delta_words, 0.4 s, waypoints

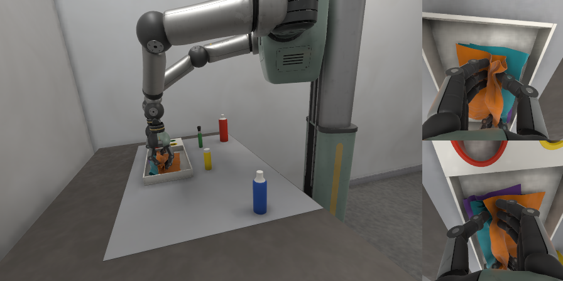R -295 350 988, 1 100 0, 97 -1 23, 13, tips 0 -16 145, 23 14 147, 0 15 146, -23 15 147. L -236 350 825, 0 100 -1, -97 0 -23, 14, tips 0 16 145, 23 -14 147, 0 -15 146, -23 -15 147. Base. Camera 394, -2 30 95, 100 8 0

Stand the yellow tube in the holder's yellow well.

R left 3 up 2 near 1 open 3t500497500i500501500m500501500r500502500 L left 6 up 1 near 1 tipaway 0 open 3t500501500i500499500m500499500r500499500 B500500500
